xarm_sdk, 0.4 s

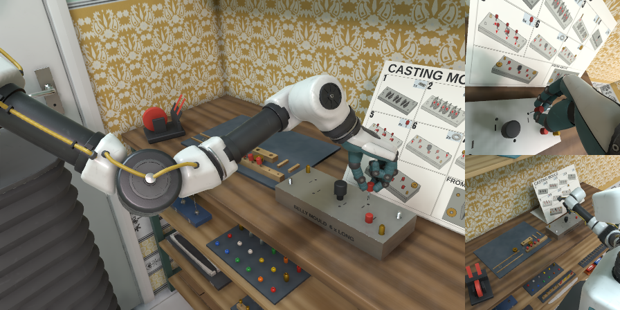R 508 -627 96, -1 -4 -100, 70 -72 2, 6, tips 15 35 125, 24 57 126, 6 57 126, -10 41 60, -22 40 54. Base. Camera -99 -854 522, 63 61 -48, 65 -75 -10
arm.set_servo_cartesian([507.9, -627.4, 95.5, 178.9, 2.0, 44.1])
arm.set_gripper_position(56)
arm.move_thumb(15.3, 35.3, 124.5)
arm.move_index(23.9, 56.5, 125.9)
arm.move_middle(6.4, 56.9, 125.9)
arm.move_ring(-10.3, 41.1, 59.7)
arm.move_little(-21.8, 40.2, 54.3)
base.move(0.0, 0.0, 0.0)

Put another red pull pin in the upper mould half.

arm.set_servo_cartesian([507.8, -626.6, 93.3, 178.4, 2.5, 44.0])
arm.set_gripper_position(0)
arm.move_thumb(16.0, 41.2, 123.0)
arm.move_index(23.0, 52.7, 124.7)
arm.move_middle(6.2, 53.4, 124.5)
arm.move_ring(-10.5, 41.3, 59.6)
arm.move_little(-21.4, 40.2, 54.2)
base.move(0.1, 0.0, 0.0)
